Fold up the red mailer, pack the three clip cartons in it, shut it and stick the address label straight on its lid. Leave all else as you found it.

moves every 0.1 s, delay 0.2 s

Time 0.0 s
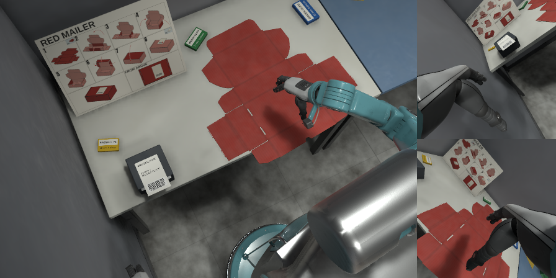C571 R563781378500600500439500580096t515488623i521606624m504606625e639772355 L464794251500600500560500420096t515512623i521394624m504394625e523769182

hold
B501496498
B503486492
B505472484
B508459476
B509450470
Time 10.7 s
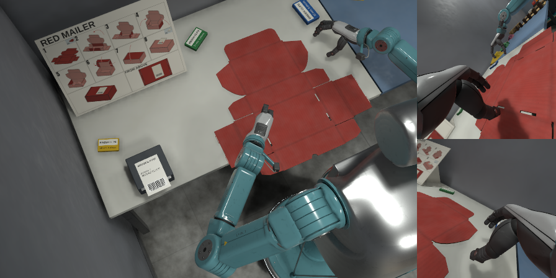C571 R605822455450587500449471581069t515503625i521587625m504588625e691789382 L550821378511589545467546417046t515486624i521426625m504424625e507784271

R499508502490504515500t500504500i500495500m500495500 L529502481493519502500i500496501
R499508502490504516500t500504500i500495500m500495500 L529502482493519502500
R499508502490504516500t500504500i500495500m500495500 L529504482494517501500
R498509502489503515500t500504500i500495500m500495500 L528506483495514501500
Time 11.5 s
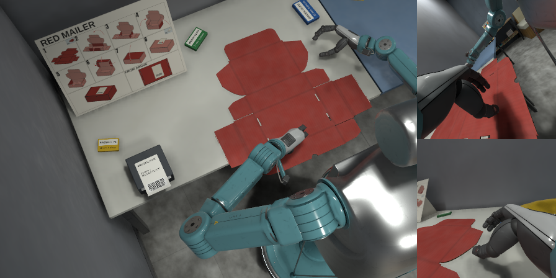C571 R603827456417554485470479593048t515512625i521574625m504576625e683795378 L575825361523595522430531436045t515483624i521423625m504423625e499778282

R498507501492503511500t500505500i500495500m500495500 L501514500
R498506501493503509500t500505500i500495500m500495500 L500512500
R499505501495502507500t500505500i500495500m500495500 L500511500
R500503501496501506500t500505500i500495500m500495500 L500511500
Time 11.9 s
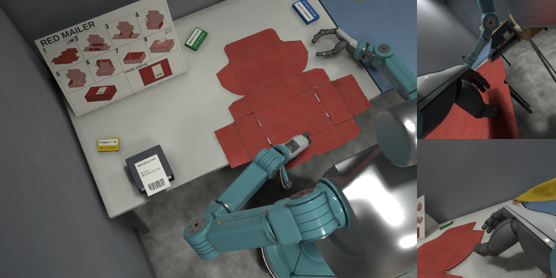C571 R602829456408535484478486596036t516518625i521568625m504570625e675797377 L578831359523595520429531437045t515483624i521423625m504423625e501781282

R499502500t500506500i500495500m500495500 L500507500t501501501
Rt499506500i500495500m500495500
Rt499506500i500495500m500495500
Rt500506500i500495500m500495500
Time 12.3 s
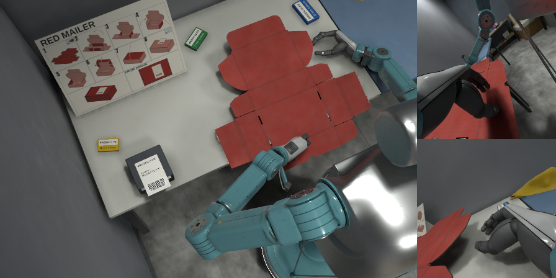C571 R602830457405526484481490598024t516524625i521562625m504564625e672796378 L578835359523595520429531437044t515483624i521423625m504423625e502781282

Rt500506500i500495500m500495500
Rt500506500i500494500m500495500
Rt500506500i500494500m500495500
R497500499t500506500m500495500 Lt501502500
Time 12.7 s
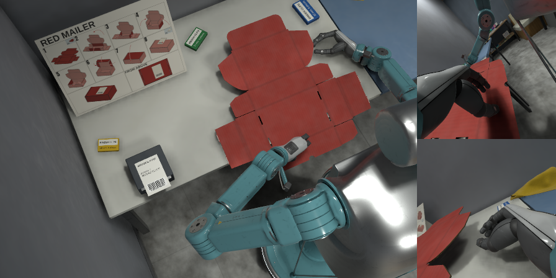C571 R602830457405526484481490598011t515531625i521556626m504558625e672796378 L578835359523595520429531437044t515483625i521423625m504423625e502781282

R486501494t500506500m500496500
R474502488t500506500
R468502486t500503499i500498499 Lt500502500
R470501487t501512496i499492497m500496498 L500498500
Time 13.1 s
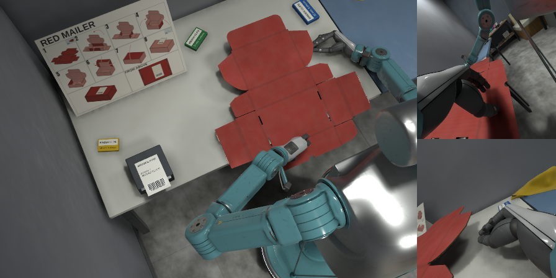C571 R599830456405526484480490598000t515538625i521551626m504552626e671797377 L578835359523595520429531437045t515483625i521423625m504423625e502781282

R482501492t503523490i498484493m500492496 L500487500
Rt502518493i499488495m500494497 L500479502502500502500
R500500500t501508497i498494497m500498499 L502484507506501506500t499500500
Rt500498500i497502500m500502501 L503494512510501511500t499499500
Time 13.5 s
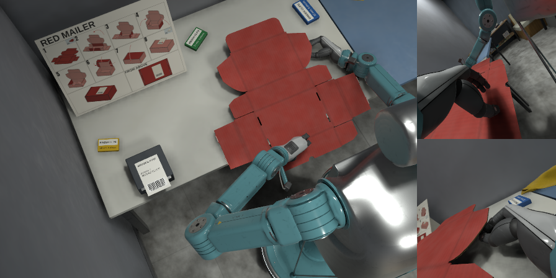C571 R588831451405526484481490598000t515542624i522550625m504549624e665799374 L578833358523595520429531437046t516484625i521423625m504423625e502781282

Rt501500500i499500500m500501501 L503498515513501513500
Rt501501499 L503499515514502514500t500499500
L503501515514502514500
Rm500499499 L503501515514502514500
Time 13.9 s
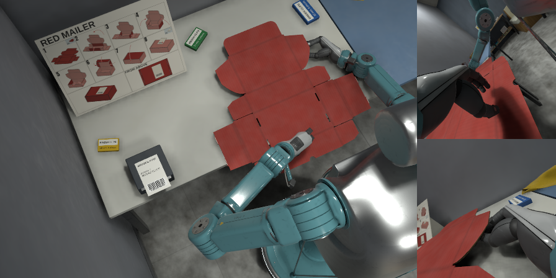C571 R588831451405526484481490598000t514542624i522551626m504550625e665799374 L578829364508593535423528443046t515484625i521423625m504423625e506786283

L503501515514502515500
L503501515514501515500
L503501515514501514500
L503501515513502514500
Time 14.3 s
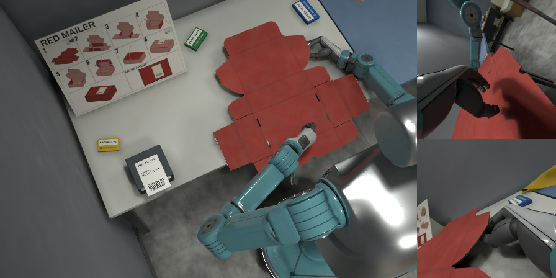C571 R588831451405526484481490598000t514542623i522551626m504549625e665799374 L579829371493586551417523450045t515484625i521423625m504423625e511790283

L503502514513502514500
L503502513512501513500
L502502511510501511500
Ri499498499 L501503510508501509500
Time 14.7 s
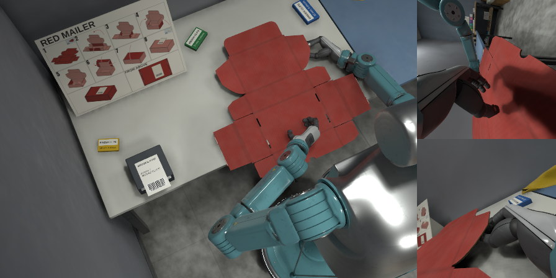C571 R588831451405526484481490598000t514542623i522551626m504549625e665799374 L579829378478571567412515455045t515484625i521423625m504423625e518796284

L501509506505501505500
L501514502
L500514499
L499512499
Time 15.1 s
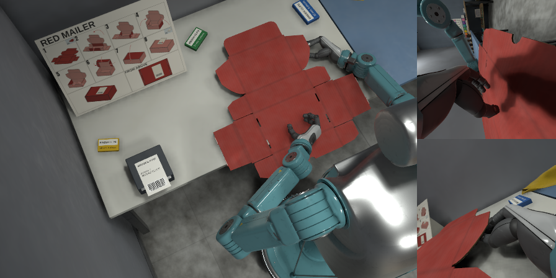C571 R588831451405526484481490598000t514542623i522551625m504549625e665799374 L580830382471559575410509458045t515484625i521423625m504423625e523799283

L499510499t503499500
hold
Rt502514495i499490496m501496498 Lt505499500
Rt503518493i499488494m501495497 Lt506499500
